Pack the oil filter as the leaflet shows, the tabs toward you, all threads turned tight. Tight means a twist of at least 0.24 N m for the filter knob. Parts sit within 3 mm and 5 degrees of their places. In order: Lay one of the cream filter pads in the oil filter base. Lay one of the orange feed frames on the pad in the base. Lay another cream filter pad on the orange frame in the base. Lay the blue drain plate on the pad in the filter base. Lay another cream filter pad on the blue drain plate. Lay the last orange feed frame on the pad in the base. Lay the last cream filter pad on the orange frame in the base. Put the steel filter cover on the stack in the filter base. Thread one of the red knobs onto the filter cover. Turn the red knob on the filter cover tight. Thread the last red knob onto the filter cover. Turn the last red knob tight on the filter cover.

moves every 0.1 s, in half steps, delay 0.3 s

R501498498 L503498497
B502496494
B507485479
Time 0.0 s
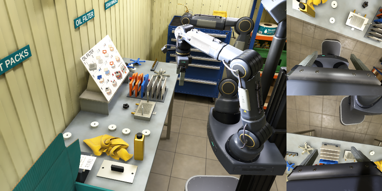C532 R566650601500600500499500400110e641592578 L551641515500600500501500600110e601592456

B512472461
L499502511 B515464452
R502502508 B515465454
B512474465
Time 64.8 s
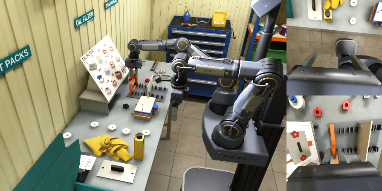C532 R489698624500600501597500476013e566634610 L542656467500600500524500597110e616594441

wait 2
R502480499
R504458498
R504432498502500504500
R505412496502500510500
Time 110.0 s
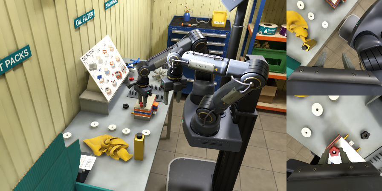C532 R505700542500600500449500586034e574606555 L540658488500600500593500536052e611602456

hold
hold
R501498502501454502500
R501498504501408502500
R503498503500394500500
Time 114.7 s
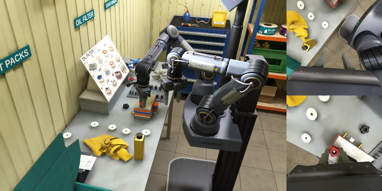C532 R505700542499600500464500593034e544614605 L540658488500600500593500536052e611602456

R502498499498608501500
R502498499498610501500
R502498499498610501500
R500498500498610501500
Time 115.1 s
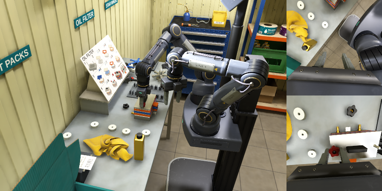C532 R505700542499600500543500590034e548609600 L540658488500600500593500536052e611602456

R500498500498610501500
R500498500498610501500
R500498500498612501500
R500498500499608503500
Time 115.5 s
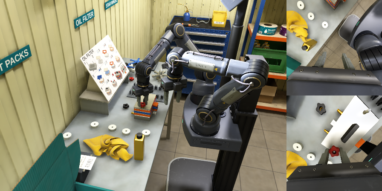C532 R505700543500600501596500528034e552606594 L540658488500600500593500535052e611602456

R500498500499608503500
R500498500498612501500
R498498501499610503500e523490465
R498498501499610503500
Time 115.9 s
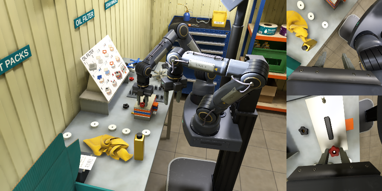C532 R505700543500600501585501448034e556604588 L540658488500600500593500536052e611602456

R498498501498610501500
R498498501498610501500
R498498501499612503500
R498498501499612503500
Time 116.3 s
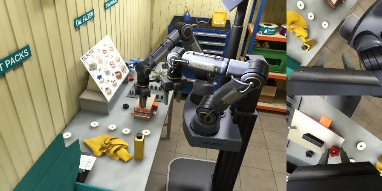C532 R505700542500600501518501402034e561602581 L540658488500600500593500536052e611602456

R499498503499610503500
R499498503498608501500
R499498503498610501500
R501498502499610503500
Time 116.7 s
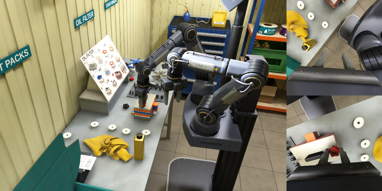C532 R505700542500600500431500428034e565602574 L540658488500600500593500536052e611602456

R501498502499610503500
R501498502499612503500
R501500502500612500500
R501500502500610500500
